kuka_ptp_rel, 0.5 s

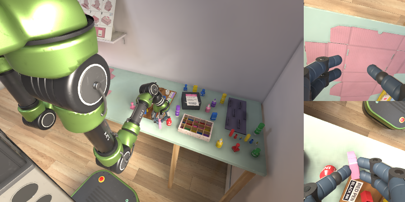R joints -12 1 107 -33 -91 -119, 486 -191 78, -3 5 -100, -58 81 6, 8, tips 0 -13 143, 12 12 146, -12 13 145. L joints 18 -8 132 -50 -101 -108, 378 429 194, 17 22 -96, -28 94 17, 39, tips 0 29 145, 12 -27 146, -12 -27 146. Torso joints 651. Base. Camera -44 -506 792, 61 42 -67, 56 -83 -1

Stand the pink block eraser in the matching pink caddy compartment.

R: PTP_REL {A1 0.01, A2 0.26, A3 1.07, A4 -0.03, A5 -1.11, A6 -0.74}
R: GRIP(0.0)
R: SET_middle({middle_x 0.0, middle_y -0.1, middle_z -1.0})
L: GRIP(39.2)
